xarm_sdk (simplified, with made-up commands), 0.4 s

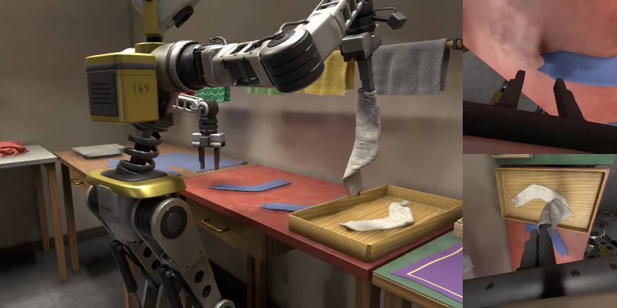R 260 -497 1125, 34 -5 -94, -94 -8 -33, 2. L 333 108 842, 0 0 -100, 38 -92 0, 45. Base. Camera -580 -852 1130, 72 67 -18, 68 -73 -2
right.set_servo_cartesian([259.7, -497.5, 1125.4, -160.5, -4.0, -86.7])
right.set_gripper_position(14)
left.set_servo_cartesian([333.3, 108.5, 842.1, 179.9, -0.1, 22.5])
left.set_gripper_position(349)
base.move(0.0, 0.0, 0.0)

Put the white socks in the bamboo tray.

right.set_servo_cartesian([260.8, -500.1, 1123.8, -162.8, -9.8, -70.2])
right.set_gripper_position(6)
left.set_servo_cartesian([333.3, 108.3, 842.4, 179.9, -0.1, 22.5])
base.move(0.1, 0.0, 0.0)
